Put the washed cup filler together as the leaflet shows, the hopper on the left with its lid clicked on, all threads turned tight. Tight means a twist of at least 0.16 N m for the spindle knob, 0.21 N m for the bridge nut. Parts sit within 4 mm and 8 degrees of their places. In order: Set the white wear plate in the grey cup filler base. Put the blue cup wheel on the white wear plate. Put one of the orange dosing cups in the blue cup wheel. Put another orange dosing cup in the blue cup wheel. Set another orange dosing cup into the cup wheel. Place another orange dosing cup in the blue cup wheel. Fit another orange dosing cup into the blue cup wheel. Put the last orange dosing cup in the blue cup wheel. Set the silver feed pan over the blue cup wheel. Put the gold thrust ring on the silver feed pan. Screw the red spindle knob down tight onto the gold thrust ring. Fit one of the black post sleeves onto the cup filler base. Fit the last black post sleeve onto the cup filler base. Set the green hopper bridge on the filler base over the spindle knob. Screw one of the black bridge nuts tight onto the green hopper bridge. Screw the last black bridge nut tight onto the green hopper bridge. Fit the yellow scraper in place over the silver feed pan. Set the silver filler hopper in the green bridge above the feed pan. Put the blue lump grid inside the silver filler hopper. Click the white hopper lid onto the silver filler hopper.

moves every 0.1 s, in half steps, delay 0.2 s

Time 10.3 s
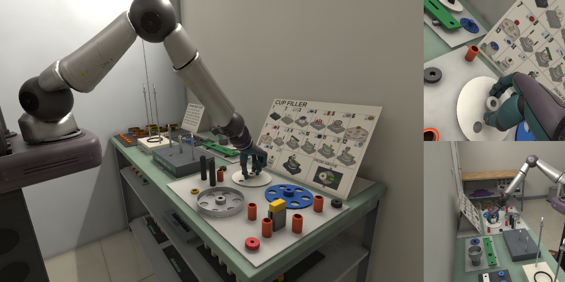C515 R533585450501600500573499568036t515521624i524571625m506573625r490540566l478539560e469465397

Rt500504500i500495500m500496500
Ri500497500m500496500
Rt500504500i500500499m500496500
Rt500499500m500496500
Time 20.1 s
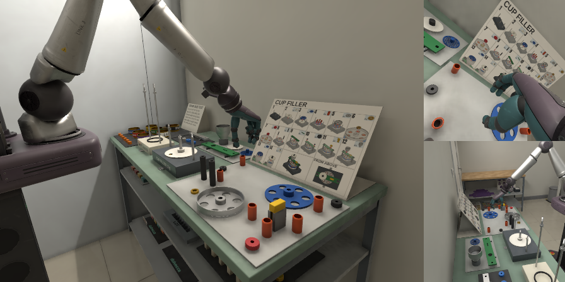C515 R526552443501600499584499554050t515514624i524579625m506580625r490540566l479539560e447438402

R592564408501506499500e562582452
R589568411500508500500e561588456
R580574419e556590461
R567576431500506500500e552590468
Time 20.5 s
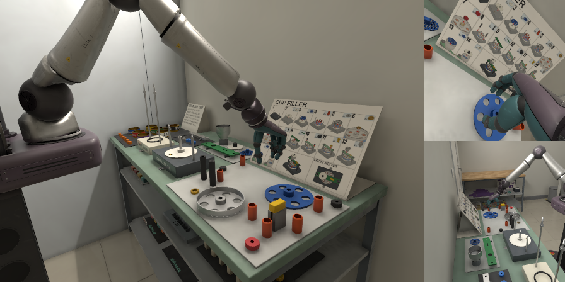C515 R544563426500600500586500551050t515514624i524579625m506580625r490540566l479539560e458449394

R547572450e540576476
R526560470
R510538488
R502520496
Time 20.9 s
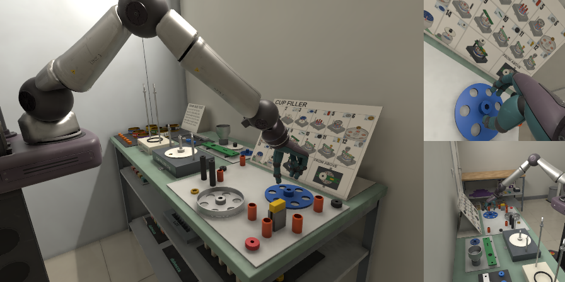C515 R555575416500600500588500548050t515514624i524579625m506580625r490540566l479539560e466463388

hold
hold
hold
hold
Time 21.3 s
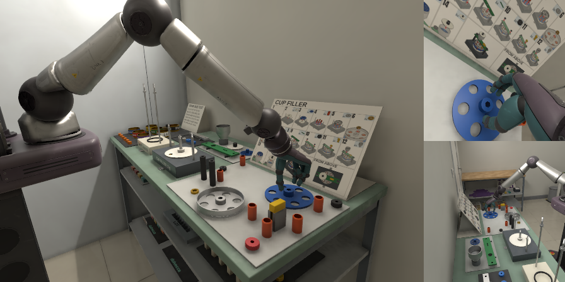C515 R556579415500600500588500548050t515514624i524579625m506580625r490540566l479539560e468468387

hold
hold
R496496501
R496496504
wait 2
R497498500
hold
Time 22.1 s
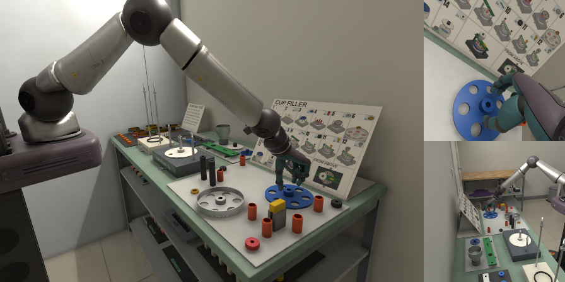C515 R555579415500600500588500548050t515514624i524579625m506580625r490540566l479539560e468468387

hold
R497516500t500505500i499495500m500495500
R499532501
R499538501t500505500i500495500m500495500
R499530501t500504500i500496500m500495500
R497516500500500500500t500504500i500496500m500495500
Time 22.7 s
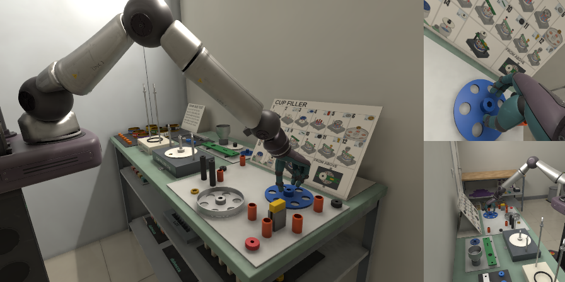C515 R555581415500600500588500548043t515518624i524576625m506576625r490540566l479539560e469469387

Rt500504500i500496500m500495500
Rt500504500i500496500m500495500
Rt500505500i500496500m500495500
Rt500505500i500496500m501500500
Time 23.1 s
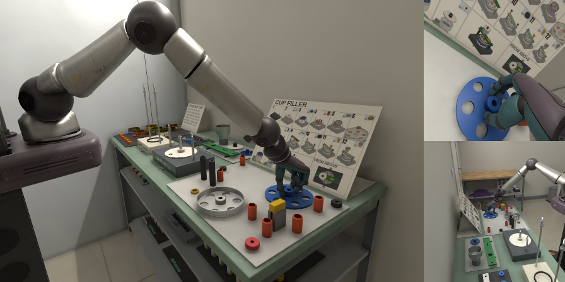C515 R555585415500600500588500548033t515522625i524571625m506570625r490540566l479539560e470472386

Rt500505500i500496500m500501500
R497500500t500502499i499500500m500498499
Rt500507498i499497499m500495499r500500499l500500499
Rt501513496i499494498m500492498r500500497l501500497
Rt501516496i500492498m500492498
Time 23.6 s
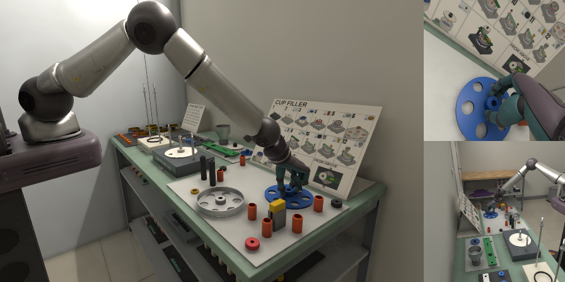C515 R555585415500600500588500548027t515526625i523568626m506569625r490540566l479539560e470472386

Rr500500497l501501497
R497496500r500500497l501500497
R497480500m499492497
R493458504r500500497l500500498
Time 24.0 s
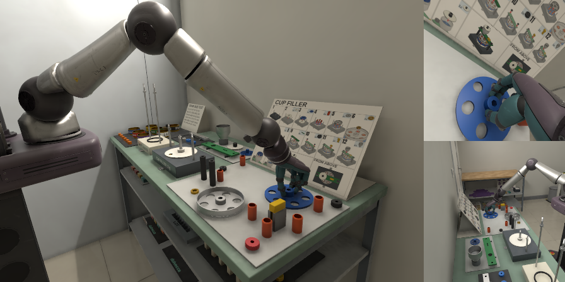C515 R555585415500600500588500548025t515527624i524566625m507567625r490540562l479539556e470472386

R484428515500498500500
R469406529500494500500r500501497l500501498
R449396548500490500500
R432398562500488500500
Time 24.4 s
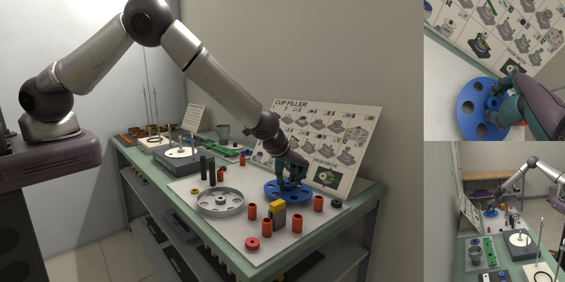C515 R554578416500600500588500548025t515527624i524566625m506567625r490540559l479539554e468468387

R417406575500486500500r499501499l500501499
R410414582500486500500
R405424589501484501500
R403432592501484501500r500502499l500501499
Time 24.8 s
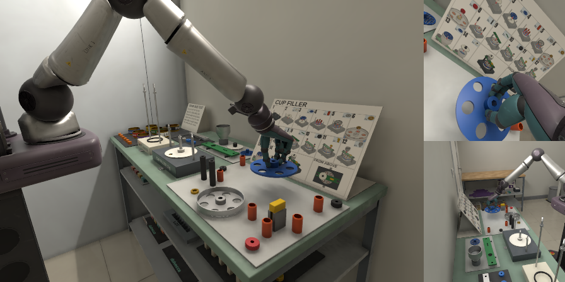C515 R544563426500600500584500554025t515527624i524566625m506567625r490541557l479541552e460454390

R400438592500484503500
R398444593499484501500
R397450595500482500500
R395454596500482500500
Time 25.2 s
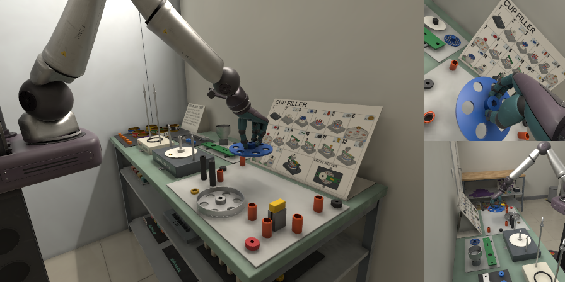C515 R530553439500600501580500560025t515527624i524566625m506567625r490542556l478542551e450441396

R394458597501482501500
R394462597500482500500
R394468600501482501500
R392472599500482500500
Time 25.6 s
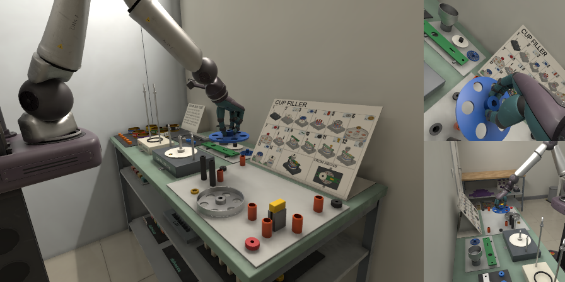C515 R512545456500600500573500568025t515527624i524566625m506567625r490543556l478542551e440433402

R392476599500482500500
R392480599500482500500
R391486600501482501500
R391492600501482501500
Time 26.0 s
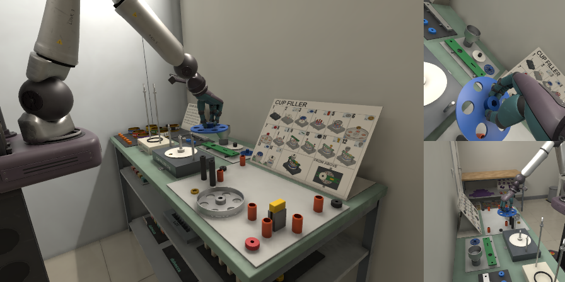C515 R497541471500600500567500575025t515527624i524566625m506567625r490543556l478542551e431427409

R392502599501482501500
R394514597500482500500
R403532589500484500500
R417546575500486500500
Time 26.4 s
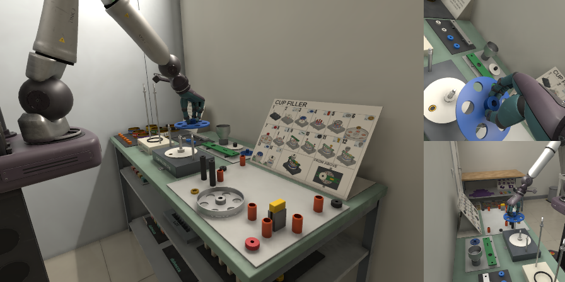C515 R477540489499600500558500582025t515527624i524566625m506567625r490543556l478542551e424425417

R443554551
R467550529
R486534511
R494518503
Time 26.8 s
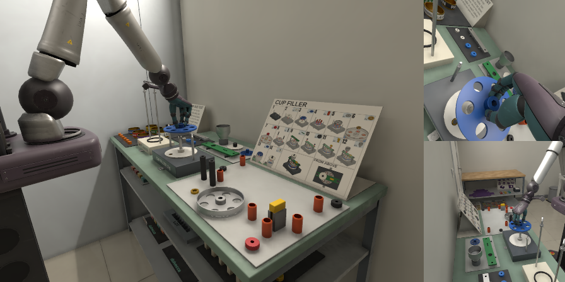C515 R465547501499600500552500586025t515527624i524566625m506567625r490543556l478542551e424426427

hold
hold
hold
hold
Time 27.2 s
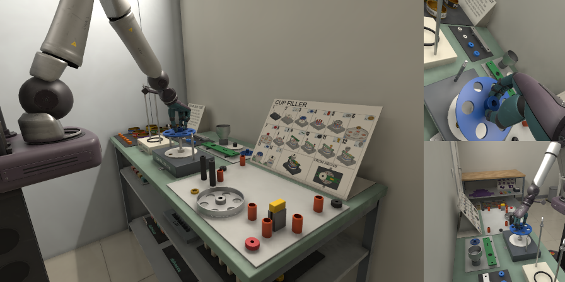C515 R464551502499600500552500586025t515527624i524566625m506567625r490543556l478542551e427428430

hold
hold
R502498496
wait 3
R499498496
hold
hold
R500510497500498500500
R499524499
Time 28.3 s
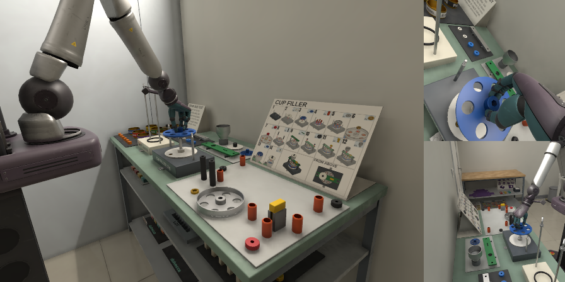C515 R464551501499600500552500586025t515527624i524566625m506567625r490543556l478542551e427428430

R499534499
R499536499
R500538497
R500544497
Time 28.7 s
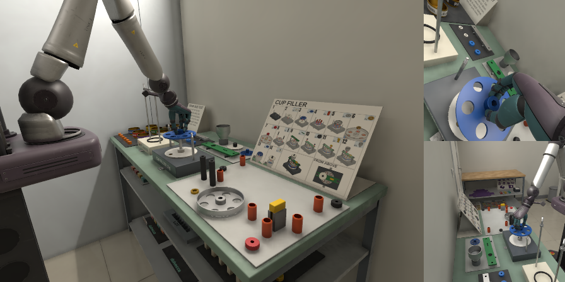C515 R464553501499600500551500586025t515527624i524566625m506567625r490543556l478542551e430430431

R500552497
R499558499i498492498m500493498
R499552499e548538516
R499542499e538532511
